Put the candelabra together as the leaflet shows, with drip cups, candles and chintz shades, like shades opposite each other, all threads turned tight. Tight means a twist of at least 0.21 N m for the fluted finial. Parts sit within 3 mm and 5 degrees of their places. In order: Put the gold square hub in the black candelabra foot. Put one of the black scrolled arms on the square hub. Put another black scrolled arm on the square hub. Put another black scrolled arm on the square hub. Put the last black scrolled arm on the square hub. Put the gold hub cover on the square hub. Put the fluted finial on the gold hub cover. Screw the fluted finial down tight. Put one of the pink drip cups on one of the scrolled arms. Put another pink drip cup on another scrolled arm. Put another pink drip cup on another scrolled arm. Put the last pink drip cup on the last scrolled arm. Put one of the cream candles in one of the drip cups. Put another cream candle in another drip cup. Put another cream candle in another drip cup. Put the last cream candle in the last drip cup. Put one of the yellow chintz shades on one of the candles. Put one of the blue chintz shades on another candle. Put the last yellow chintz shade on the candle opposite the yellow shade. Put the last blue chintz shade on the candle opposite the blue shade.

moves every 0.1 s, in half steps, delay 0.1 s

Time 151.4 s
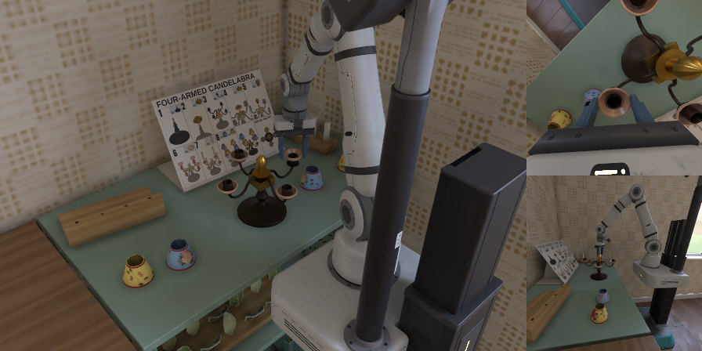C534 R524695557500600500401500485057e545570495

R499512498
R500510500
R500512500
R500510500
R500510500
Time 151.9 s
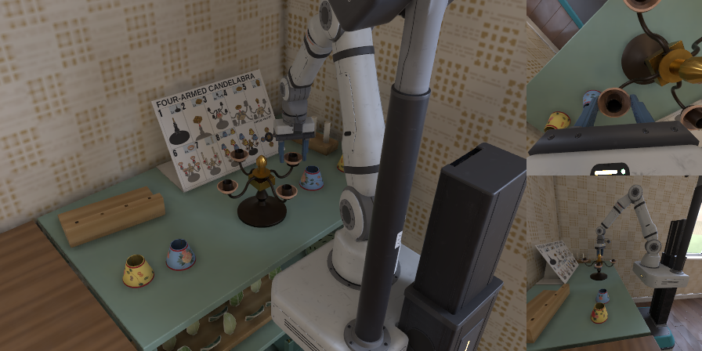C534 R524698557500600500401500485057e545571497

R500506500
hold
hold
R500500500500500500510
hold
hold
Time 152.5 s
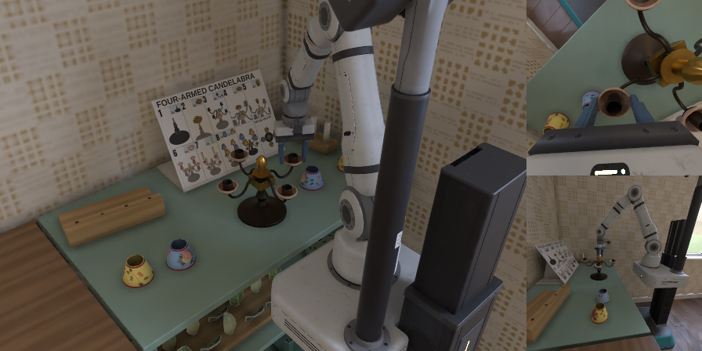C534 R524699557500600500401500485057e544572497

hold
R500498500500500500504
hold
R500496500
R500478500
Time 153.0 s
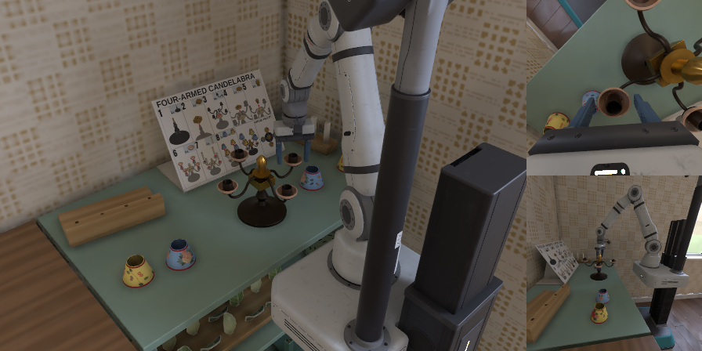C534 R524699557500600500401500485070e544572497

R502456506500500500470
R510450535
R520464569
R528486598
R531498606
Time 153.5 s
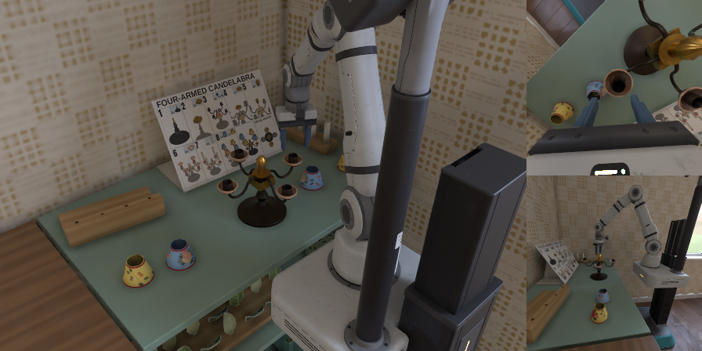C534 R526690566500600500401500485054e546571497

R531504608500502500500
R531506608
R531506608500502500500
R531506608500502500500
R531506608
